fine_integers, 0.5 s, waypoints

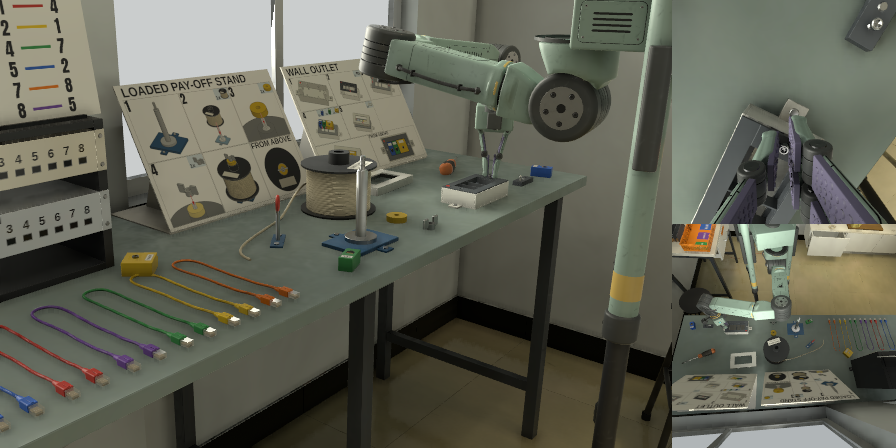R 427 -411 56, 0 0 -100, -98 -19 0, 7. Base. Camera 94 1282 464, 37 -88 -31, -92 -39 1
42749,-41119,5596,-24227,19945,4,745,0,0,0

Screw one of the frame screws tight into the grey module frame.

42134,-40855,5437,-8512,30249,-66,0,-15,17,1
